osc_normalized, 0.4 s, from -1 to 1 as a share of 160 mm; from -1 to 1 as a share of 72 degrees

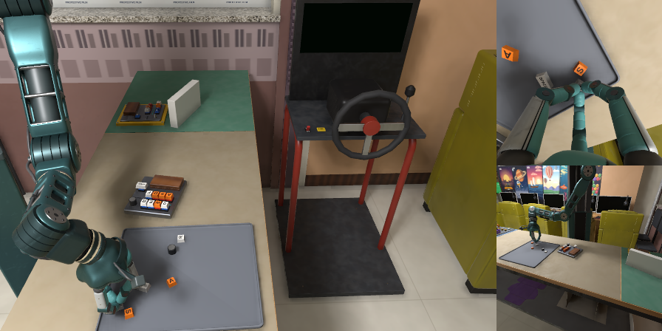R 11 -427 828, 0 0 -100, -99 17 0, 4, tips 0 -8 152, 11 6 153, -9 5 153. Base. Camera -61 -949 1495, 50 64 -58, 79 -62 1

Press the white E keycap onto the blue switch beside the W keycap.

[-0.002, -0.001, 0.000, -0.002, 0.001, 0.003, 0.97, 0.000, -0.037, 0.012, 0.031, 0.018, 0.013, -0.034, 0.019, 0.011, 0.000, 0.000, 0.000]
